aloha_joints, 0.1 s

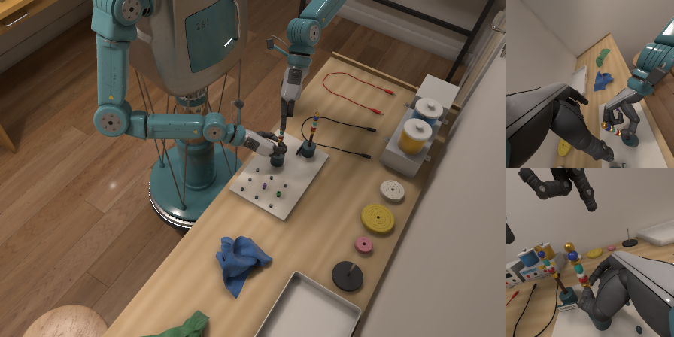R joints 10 28 -44 103 4 -23 93, 438 -28 108, 19 84 -50, 98 -22 0, 0, tips 18 34 107, 19 54 109, 7 44 63. L joints 94 24 -103 107 64 -45 39, 434 -30 242, 0 -2 -100, -56 83 -1, 66, tips 15 7 124, 15 -103 124, 6 -44 74. Torso joints 401. Base. Camera 891 -759 1133, -36 47 -81, 75 66 5
[1.643, 0.413, -1.797, 1.871, 1.110, -0.793, 0.687, 0.69, 0.015, 0.007, 0.124, 0.015, -0.103, 0.124, 0.006, -0.044, 0.074, 0.169, 0.487, -0.766, 1.805, 0.072, -0.401, 1.616, 0.00, 0.018, 0.034, 0.107, 0.019, 0.054, 0.109, 0.007, 0.044, 0.063, 0.401, 0.000, 0.000, 0.000]

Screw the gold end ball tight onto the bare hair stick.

[1.600, 0.453, -1.768, 1.919, 0.994, -0.803, 0.841, 0.49, 0.015, -0.006, 0.120, 0.015, -0.088, 0.122, 0.006, -0.043, 0.075, 0.170, 0.487, -0.766, 1.804, 0.073, -0.402, 1.616, 0.00, 0.020, 0.048, 0.099, 0.022, 0.041, 0.099, 0.007, 0.045, 0.063, 0.401, 0.000, 0.000, 0.000]
